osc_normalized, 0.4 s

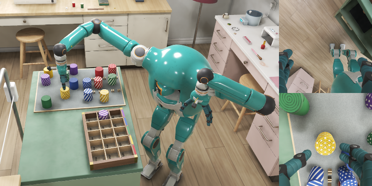R 412 -553 112, -1 -1 -100, -69 -72 1, 56, tips 0 -37 145, 12 36 147, -12 36 147. L 330 251 247, -1 -1 -100, 0 -100 1, 126, tips 0 75 145, 12 -74 147, -12 -74 147. Base. Camera 1407 573 1242, -67 -40 -63, -55 83 6

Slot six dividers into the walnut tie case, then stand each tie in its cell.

[0.004, 0.002, -0.196, 0.000, 0.000, 0.000, -0.05, 0.000, -0.028, 0.000, 0.000, 0.032, 0.000, 0.000, 0.029, 0.000, 0.000, 0.000, 0.000, 0.000, 0.000, 0.000, -1.00, 0.000, 0.000, 0.000, 0.000, 0.000, 0.000, 0.000, 0.000, 0.000, 0.000, 0.000, 0.000]
